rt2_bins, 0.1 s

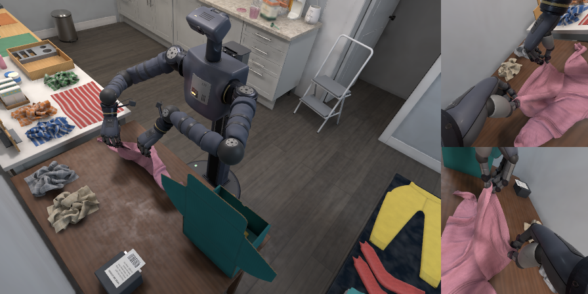R 511 -126 138, -4 3 -100, 62 78 0, 0, tips 17 40 124, 22 52 126, 8 51 126, -13 47 122, -28 49 109. L 455 34 187, -2 -5 -100, -95 31 0, 0, tips 17 -49 122, 20 -64 125, 5 -45 124, -13 -51 122, -28 -53 110. Base. Camera 877 757 1057, -56 -43 -71, -69 72 11

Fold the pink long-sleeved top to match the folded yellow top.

0 128 123 136 128 128 122 254 128 128 128 128 128 128 128 128 128 128 128 128 128 128 128 134 127 131 128 128 126 255 128 128 128 128 128 128 128 128 128 128 128 128 128 128 128 128 128 128
